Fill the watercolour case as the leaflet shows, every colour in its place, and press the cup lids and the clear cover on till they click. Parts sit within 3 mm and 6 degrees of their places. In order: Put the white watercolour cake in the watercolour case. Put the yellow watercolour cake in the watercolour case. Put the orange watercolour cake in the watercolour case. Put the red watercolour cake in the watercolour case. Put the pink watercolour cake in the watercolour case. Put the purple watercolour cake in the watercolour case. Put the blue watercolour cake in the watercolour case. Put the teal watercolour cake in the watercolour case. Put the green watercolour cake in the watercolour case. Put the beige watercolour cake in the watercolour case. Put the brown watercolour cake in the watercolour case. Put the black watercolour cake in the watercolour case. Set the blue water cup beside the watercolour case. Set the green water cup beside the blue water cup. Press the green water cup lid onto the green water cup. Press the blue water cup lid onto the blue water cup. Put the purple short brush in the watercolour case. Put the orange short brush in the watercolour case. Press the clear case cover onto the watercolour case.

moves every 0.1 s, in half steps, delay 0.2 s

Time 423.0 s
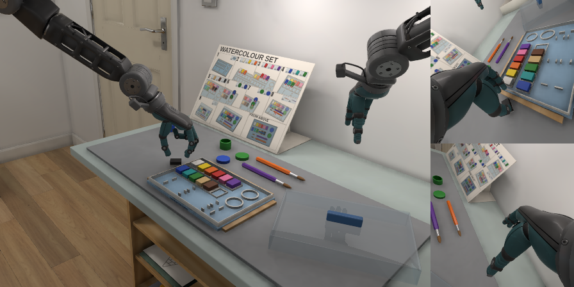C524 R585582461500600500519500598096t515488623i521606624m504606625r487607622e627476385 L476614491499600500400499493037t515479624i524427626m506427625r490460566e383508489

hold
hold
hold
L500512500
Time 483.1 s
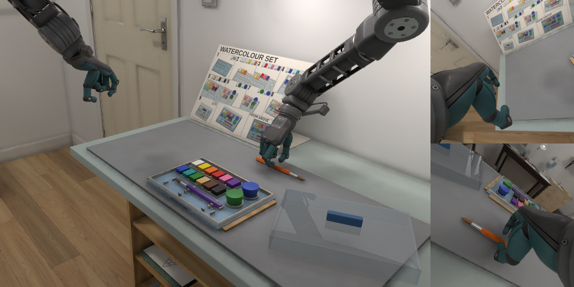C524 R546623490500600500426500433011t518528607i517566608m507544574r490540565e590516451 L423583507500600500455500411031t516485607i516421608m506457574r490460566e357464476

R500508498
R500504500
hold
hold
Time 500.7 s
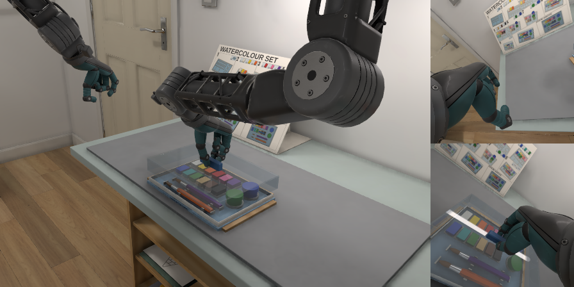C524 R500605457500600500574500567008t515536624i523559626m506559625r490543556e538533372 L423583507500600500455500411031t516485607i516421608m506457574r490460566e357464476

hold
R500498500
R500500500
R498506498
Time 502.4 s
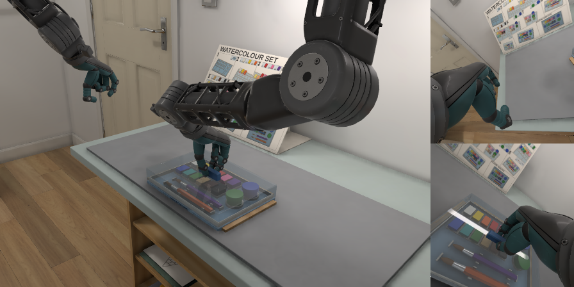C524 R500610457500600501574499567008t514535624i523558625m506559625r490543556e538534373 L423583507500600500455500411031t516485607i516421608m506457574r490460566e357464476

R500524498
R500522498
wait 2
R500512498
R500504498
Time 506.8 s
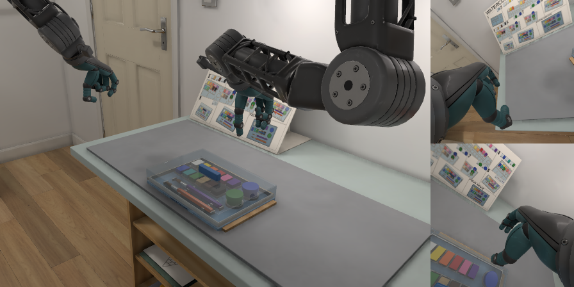C524 R525586469500600501574500567061t515509624i524584626m507584625r490540566e552534372 L423583507500600500455500411031t516485607i516421608m506457574r490460566e357464476

hold
hold
hold
hold
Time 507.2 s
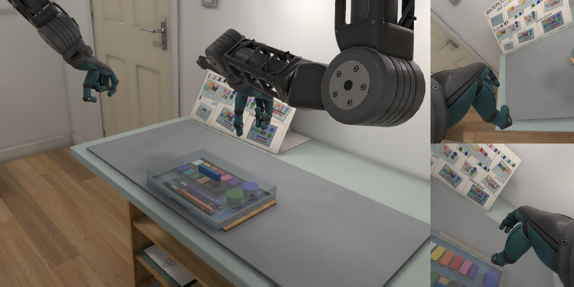C524 R525586469500600501574500567061t515509624i524584626m507584625r490540566e552534372 L423583507500600500455500411031t516485607i516421608m506457574r490460566e357464476

hold
hold
hold
hold
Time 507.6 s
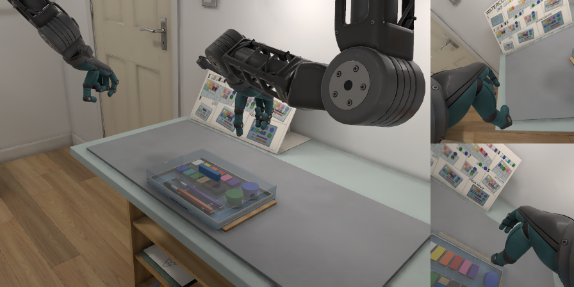C524 R525586469500600501574500567061t515509624i524584626m507584625r490540566e552534372 L423583507500600500455500411031t516485607i516421608m506457574r490460566e357464476

done
